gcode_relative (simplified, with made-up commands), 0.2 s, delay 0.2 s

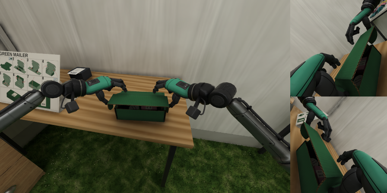R 588 -77 915, 44 31 -84, 57 63 53, 72, tips 15 4 124, 23 91 125, 6 91 125, -10 41 66, -21 39 60. L 601 124 917, 39 -38 -84, -48 70 -54, 72, tips 14 -3 124, 24 -90 125, 6 -90 126, -10 -40 66, -21 -39 59. Base. Head 0 21. Camera 206 0 1202, 81 0 -59, 0 -100 0

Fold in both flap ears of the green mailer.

T1 G91 G1 X0.4 Y3.2 Z0.5 A0.7 B-0.2 C0.0 S71.6
T1 M100 (thumb) 0.3 -0.9 0.2
T2 G91 G1 X-0.5 Y-3.7 Z-0.1 A-0.7 B0.1 C0.0 S71.8
